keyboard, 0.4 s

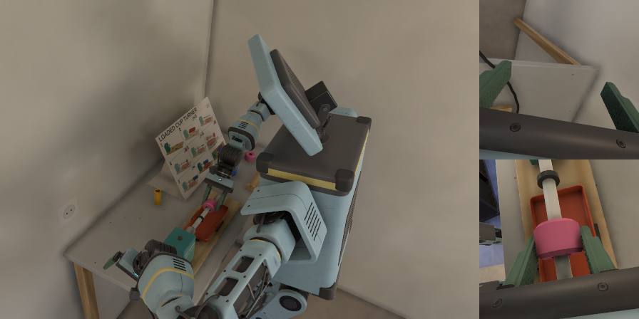R 39 1036 1027, -27 75 -60, -91 0 41, 49. L -198 986 649, -51 83 20, -80 -55 24, 110. Base. Camera 1135, 9 61 79, 99 -14 0

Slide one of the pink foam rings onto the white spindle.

R> a18 r1 s41 x2
